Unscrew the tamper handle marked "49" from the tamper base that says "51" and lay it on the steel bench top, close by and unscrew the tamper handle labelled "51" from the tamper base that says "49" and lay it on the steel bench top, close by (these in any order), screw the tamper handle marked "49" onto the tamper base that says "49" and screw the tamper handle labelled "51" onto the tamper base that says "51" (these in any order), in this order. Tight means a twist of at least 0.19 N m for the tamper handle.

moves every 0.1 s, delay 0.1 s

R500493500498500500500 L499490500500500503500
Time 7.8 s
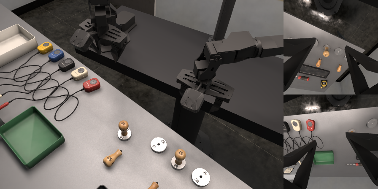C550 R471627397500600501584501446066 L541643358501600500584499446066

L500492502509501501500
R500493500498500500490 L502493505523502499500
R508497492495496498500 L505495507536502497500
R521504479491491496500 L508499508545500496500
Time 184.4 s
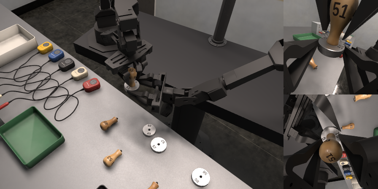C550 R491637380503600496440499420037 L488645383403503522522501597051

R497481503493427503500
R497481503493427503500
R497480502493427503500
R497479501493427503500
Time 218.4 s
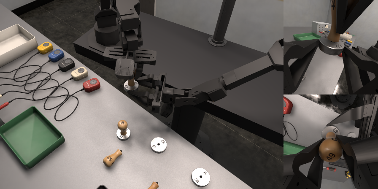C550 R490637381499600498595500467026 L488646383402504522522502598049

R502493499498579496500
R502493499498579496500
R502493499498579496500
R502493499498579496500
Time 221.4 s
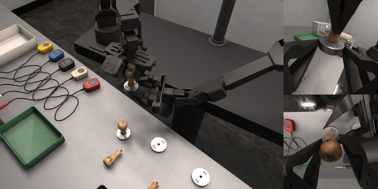C550 R490637380500600498596499472037 L488646382402504522522501598049

R501494499498421502500
R501494499498421502500
R501494499498421502500
R501493499498421503500
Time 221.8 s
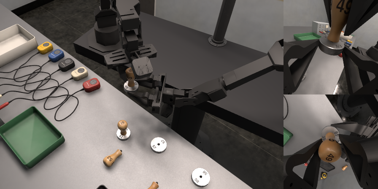C550 R490637380500600498588501547037 L488646382402504522522501598049

R501493499498421503500
R501494499498421502500
R501494499498421502500
R501493499498421502500
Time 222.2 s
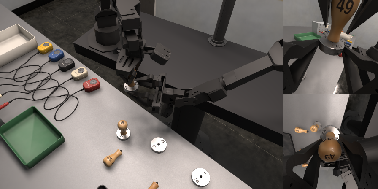C550 R490637380499600498508502600037 L488646382402504522522501598049

R501493499498421502500
R501493499498421502500
R501493499498421502500
R501493499498422502500
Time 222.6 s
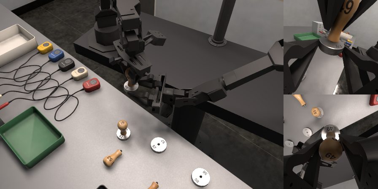C550 R490637380499600497428501569037 L488646382402504522522501598049

R501493499498426502500
R501493499498446501500
R501493499498469500500
hold
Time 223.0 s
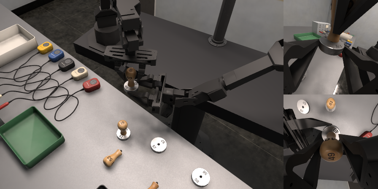C550 R490637380499600497400500506037 L488646382402504522522501598049

hold
R501492499497499499463
hold
hold
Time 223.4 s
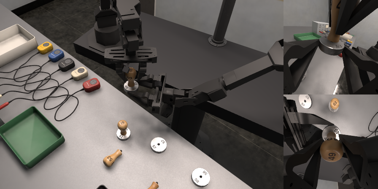C550 R491637380500600497400500495026 L488646382402504522522501598049

hold
R500492500498504499500
R499487501497525497500
R498483502496549495500
R497481503496568494500
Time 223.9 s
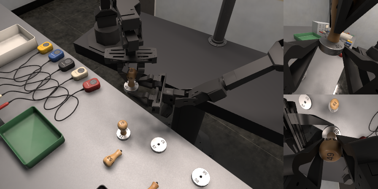C550 R491637380500600497400500501026 L488647382402504521522501598049

R497481503497577493500
R497481502497580493500
R497481502497580493500
R497481501497580493500
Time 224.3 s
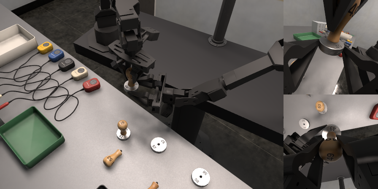C550 R491637380502600497439503579026 L488647383402504522522501598049

R496481501498580494500
R496481501498581494500
R496481502499581494500
R496481502499581495500
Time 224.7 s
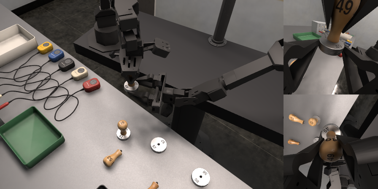C550 R491637380503600497523503597026 L488647383402504522522500598049

R496481502499581495500
R497481501499581495500
R498480501499580495500
R499480501498580495500
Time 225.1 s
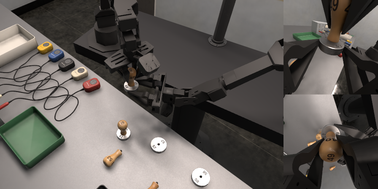C550 R490637380502600497591499542026 L488647383402504522522500598049

R500481500498580495500
R500481500498580494500
R501481500498579494500
R501481500498579494500
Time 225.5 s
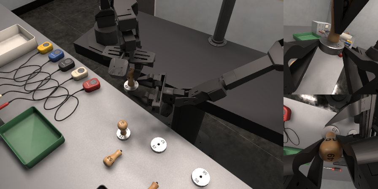C550 R490637381502600497589497455026 L488646383402504522522500598049

R501480500497579494500
R501480500497579494500
R501480500497579494500
R501479500497579494500
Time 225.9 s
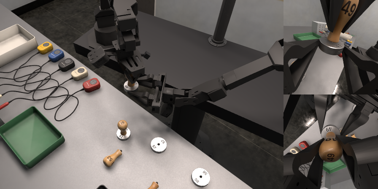C550 R490637380502600497522497402026 L488646382402504522522501598049

R501479501497579494500
R501479500497579494500
R500479500497575495500
R500479500496555496500
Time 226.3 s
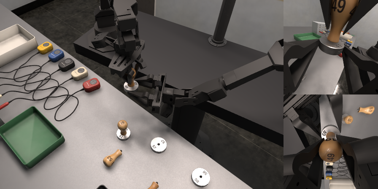C550 R490637381502600497438499422026 L488646382402504522522502598049

R500479500496531497500
R500479500495512498500
hold
R500479500495501498511
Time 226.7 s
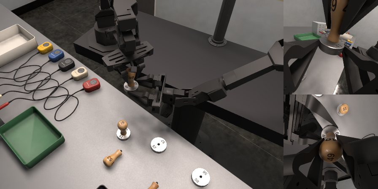C550 R490637381502600497414501449026 L488646382402504522522502598049

hold
hold
hold
R500480500495497499500
R500484500495476500500
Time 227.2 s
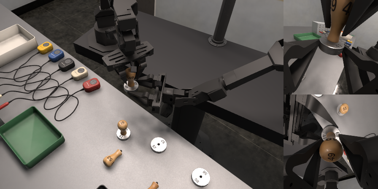C550 R490637381503600497414501450037 L488646382402504522522501598049

R500489499496451501500
R501492499496431502500
R501494499496423503500
R502494499496421503500
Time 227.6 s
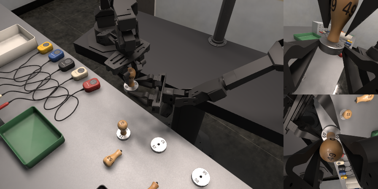C550 R490637381503600497450499413037 L488646382402504522522501598049

R502495499496421503500
R503495499497420502500
R502495499497420502500
R502495499497420502500
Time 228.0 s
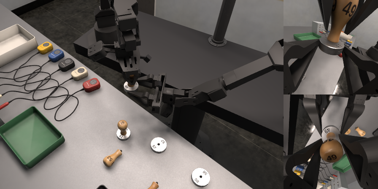C550 R490637381502600497536497407037 L488646382402504522522501598049

R502494499497420502500
R502494499497420502500
R501493498497421502500
R501494498496421502500
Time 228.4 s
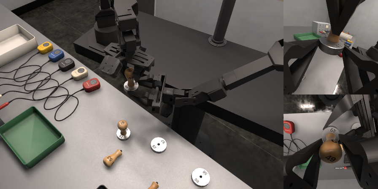C550 R490637381502600498595497470037 L488646382402504522522501598049

R501494498496421502500
R501494499496421502500
R501494499496421502500
R501493499496421502500
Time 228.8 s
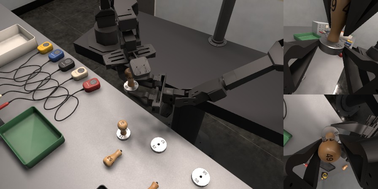C550 R490637381502600498583499555037 L488646382402504522522501598049

R501493498496421503500
R501493498496421503500
R501493498496421502500
R502493498496421502500
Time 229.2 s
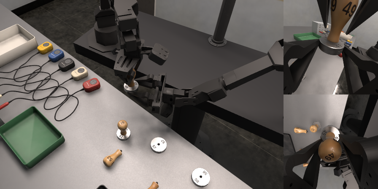C550 R490637380502600497510502599037 L488646382402504522522501598049

R502493498496421502500
R502493498496421502500
R502493498495421502500
R502493498495421502500
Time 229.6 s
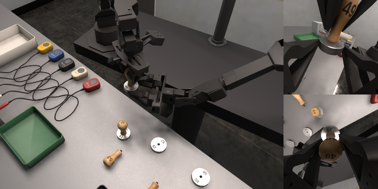C550 R490637380502600497429503570037 L488646382402504522522501598049

R502494498496425502500
R501494500497446501500
R501494500498469501500
R501494500498488500500
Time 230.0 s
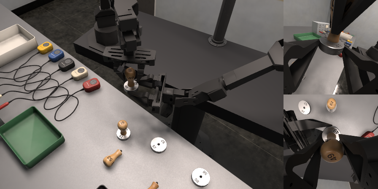C550 R490637380502600496400502507037 L488646382402504522522501598049

hold
R501494500498499499463
hold
hold
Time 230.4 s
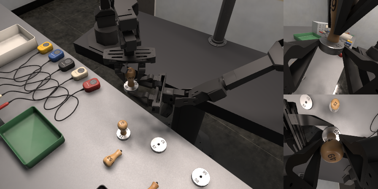C550 R490637380502600496400502497027 L488646382402504522522501598049

hold
R501493500498504499500
R500490501498524498500
R500488501499549497500
R500487501499568496500
